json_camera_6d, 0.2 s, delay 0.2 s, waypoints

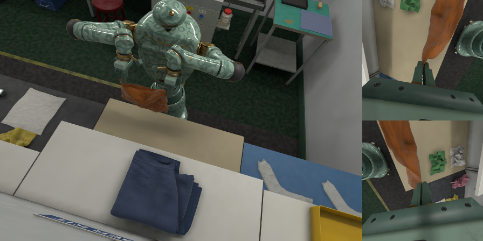R -286 -203 1006, -18 71 68, -21 65 -73, 2. L -58 -133 1002, -17 70 70, 22 -66 72, 4. Base. Camera 1198, 10 -45 -89
{"right": {"position": [-0.286, -0.203, 1.006], "rotation": [0.961, 0.275, -0.031, -0.209, 0.649, -0.732], "gripper": 0.002}, "left": {"position": [-0.058, -0.133, 1.002], "rotation": [-0.960, -0.278, 0.039, 0.221, -0.662, 0.716], "gripper": 0.004}, "base": [0.000, 0.000, 0.000]}

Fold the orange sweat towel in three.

{"right": {"position": [-0.282, -0.208, 0.994], "rotation": [0.961, 0.274, -0.031, -0.206, 0.637, -0.743], "gripper": 0.000}, "left": {"position": [-0.053, -0.137, 0.990], "rotation": [-0.960, -0.277, 0.039, 0.218, -0.650, 0.728], "gripper": 0.000}, "base": [0.000, 0.000, 0.000]}
